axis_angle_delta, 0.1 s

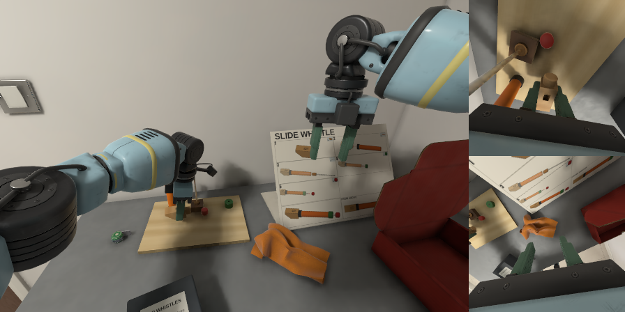R 603 -201 283, 0 0 -100, -11 -99 0, 50. L 673 164 56, -5 19 -98, -96 -27 0, 28. Base. Camera 224 0 466, 89 0 -45, 0 -100 0

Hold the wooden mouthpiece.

right position: 0.0 0.0 0.0
left position: -0.3 -0.4 4.5; rotation: 0.13 0.99 0.05 0.1; gripper: 0.0
base: 0.0 0.0 0.0
